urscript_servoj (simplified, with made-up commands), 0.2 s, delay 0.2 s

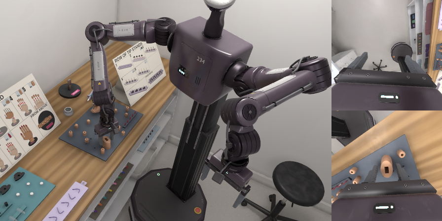R joints 75 49 -123 102 -48 -18 -127, 366 -241 888, 0 0 -100, 100 -7 0, 53. L joints -21 137 18 92 -77 43 114, 473 412 1325, 0 0 -100, 0 -100 0, 110. Torso joints 920. Base. Camera 1032 569 2064, -60 -44 -66, -69 71 15
right: servoj([1.3129, 0.8602, -2.1431, 1.7779, -0.8353, -0.3082, -2.2198])
right: rq_move(133)
left: servoj([-0.3681, 2.3968, 0.3191, 1.6017, -1.3399, 0.7495, 1.9879])
left: rq_move(0)
set_torso([0.920])
set_base([0.000, 0.000, 0.0000])

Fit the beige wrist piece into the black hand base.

right: servoj([1.2817, 0.8391, -2.1489, 1.7391, -0.8010, -0.3111, -2.2362])
left: servoj([-0.3682, 2.3958, 0.3191, 1.6029, -1.3395, 0.7485, 1.9885])
